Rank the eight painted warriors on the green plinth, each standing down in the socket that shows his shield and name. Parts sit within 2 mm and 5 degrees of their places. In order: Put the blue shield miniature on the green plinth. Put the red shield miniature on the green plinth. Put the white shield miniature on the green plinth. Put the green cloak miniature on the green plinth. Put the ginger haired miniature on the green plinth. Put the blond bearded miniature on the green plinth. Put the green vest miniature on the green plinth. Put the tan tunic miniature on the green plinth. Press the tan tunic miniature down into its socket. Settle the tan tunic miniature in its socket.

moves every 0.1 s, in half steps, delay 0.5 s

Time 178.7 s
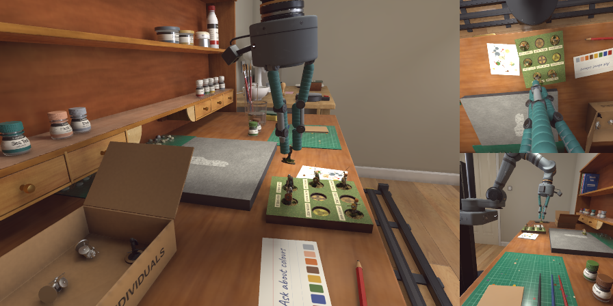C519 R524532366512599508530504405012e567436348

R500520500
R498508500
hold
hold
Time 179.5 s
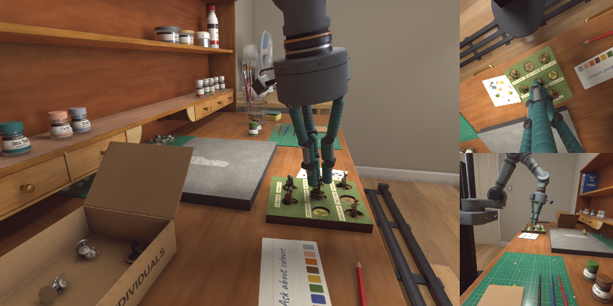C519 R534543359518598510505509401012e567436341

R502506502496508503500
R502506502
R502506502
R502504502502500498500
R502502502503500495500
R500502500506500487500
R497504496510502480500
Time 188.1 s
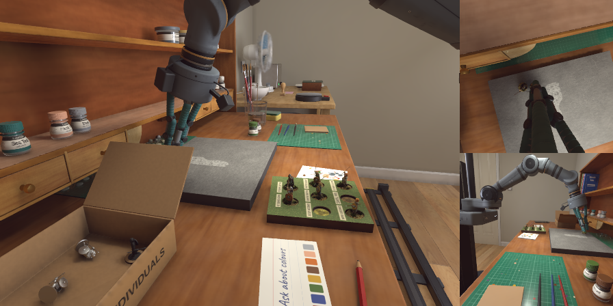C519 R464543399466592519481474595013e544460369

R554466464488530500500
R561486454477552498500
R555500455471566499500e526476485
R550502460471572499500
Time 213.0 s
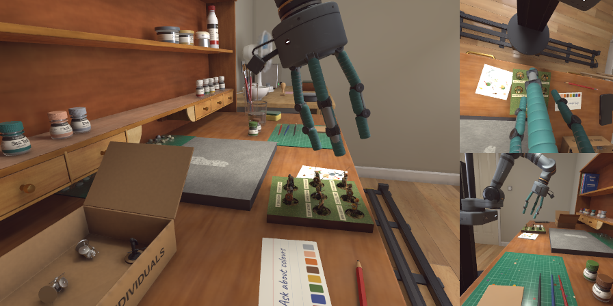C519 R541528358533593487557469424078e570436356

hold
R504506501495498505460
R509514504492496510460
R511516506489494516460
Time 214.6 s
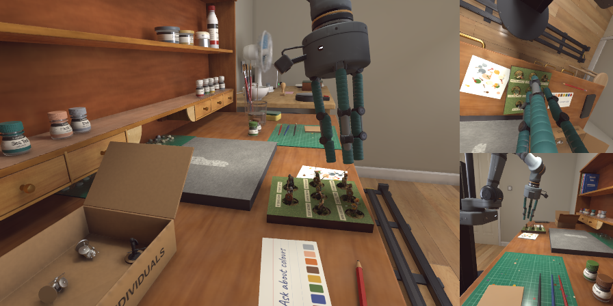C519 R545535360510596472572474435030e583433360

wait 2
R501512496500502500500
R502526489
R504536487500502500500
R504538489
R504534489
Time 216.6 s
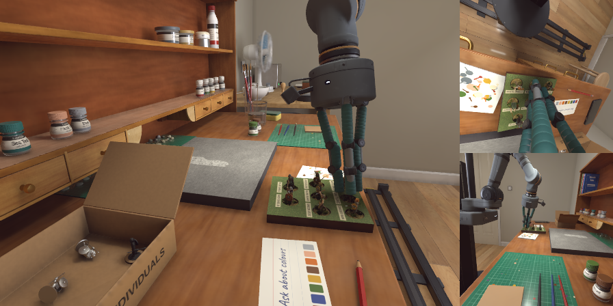C519 R547547356507595471572475435018e579434361

hold
hold
R500500500500496500500
R500500498500492500500
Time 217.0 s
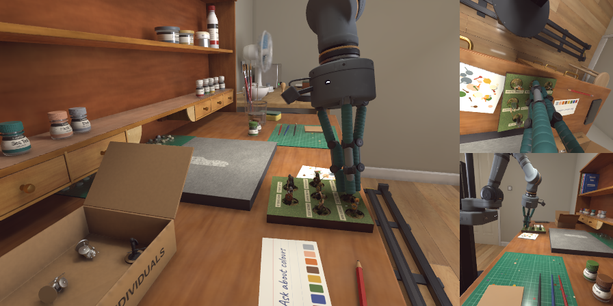C519 R547547356507595471572475435010e579434361

R500500498500490500500
R500500498500490500500
hold
hold
hold
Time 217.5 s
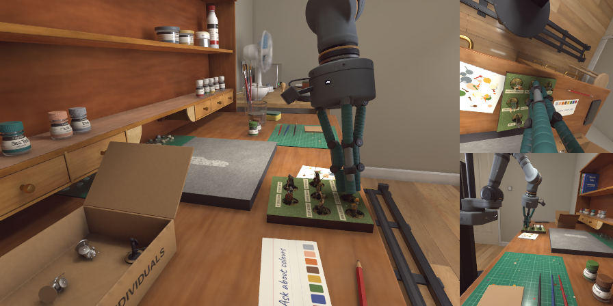C519 R547547356508595471573475436010e578434361

hold
hold
R500500500500500500508
hold
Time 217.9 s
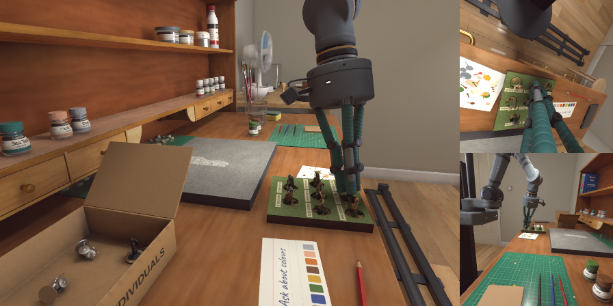C519 R547547356509595472576475440010e578434361

hold
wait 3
R498492502
R497480507
R498466511
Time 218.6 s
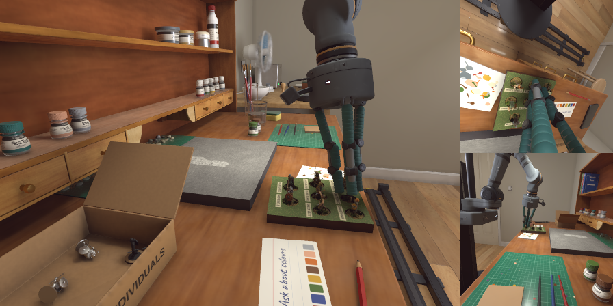C519 R547547356509595472576475440018e577434361

R496458513
R498464511
R497474507
R499486504
hold
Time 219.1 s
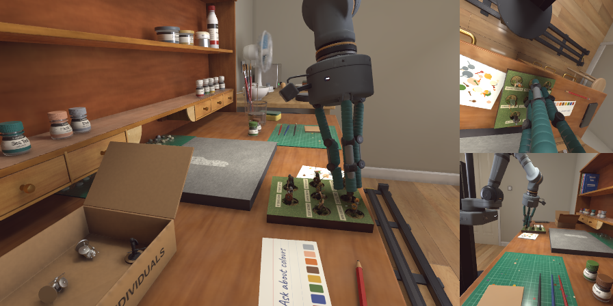C519 R546545357509595472576475440018e579434361

hold
hold
R493490497507504493540
R487480496511508484540
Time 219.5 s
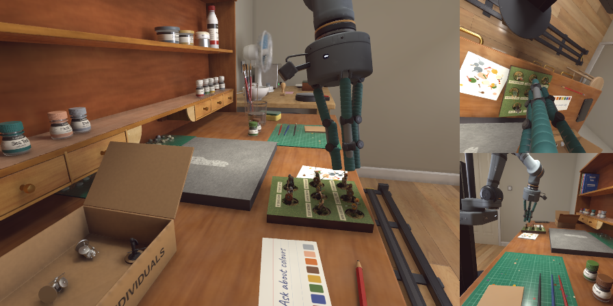C519 R546537359509596472576475440018e583433360

R485476495516510477540
R485478497520512474540
R487476496522514474540
R487474494520514474540
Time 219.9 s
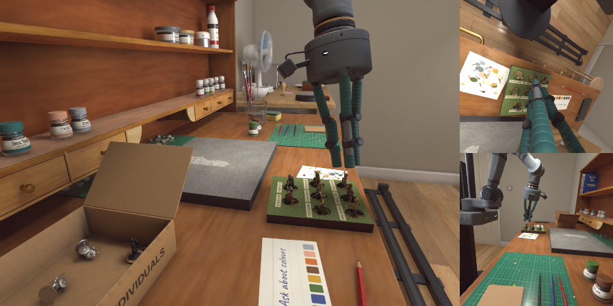C519 R546537359510596472576475440018e583433361

R485476495518512476540
R485480497515510481540
R491488498508506488536
hold
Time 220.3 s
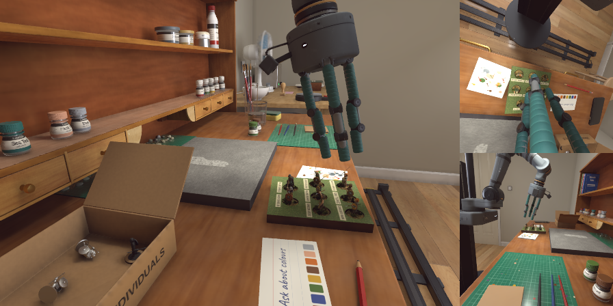C519 R542531359524596483565471430047e576434356

hold
hold
hold
hold
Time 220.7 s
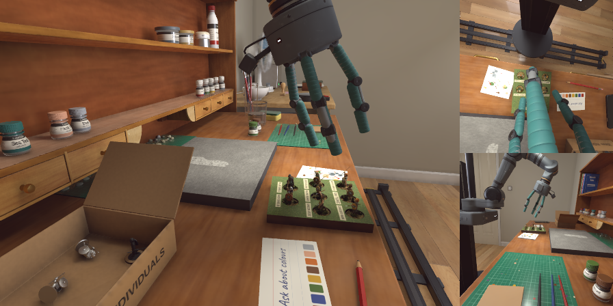C519 R539526358538592492554471421083e566437353

hold
hold
hold
hold
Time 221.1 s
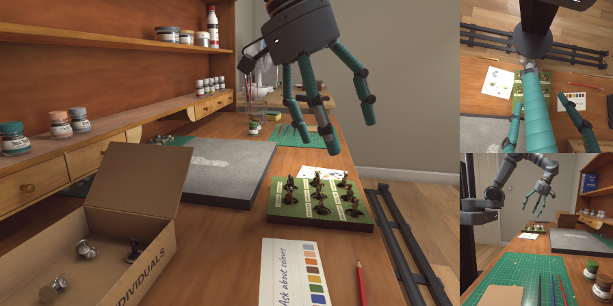C519 R539526358538592492554471421105e565438352

hold
hold
hold
hold
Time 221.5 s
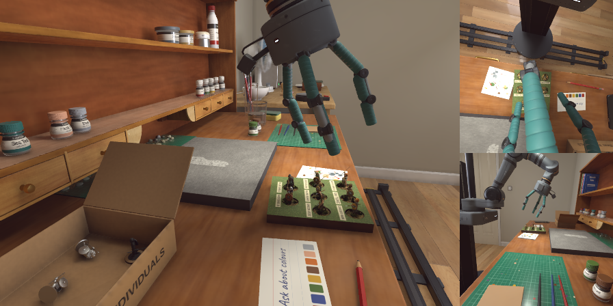C519 R539526358538592492554471421105e565438352

hold
hold
hold
hold
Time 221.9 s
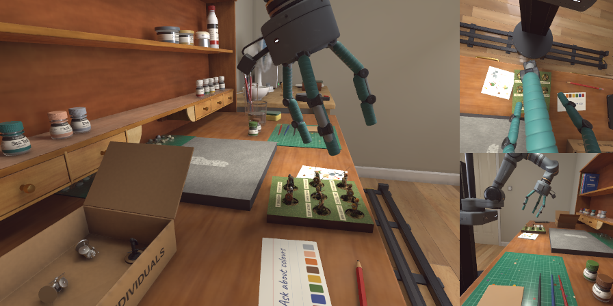C519 R539526358538592492554471421105e565438352

done
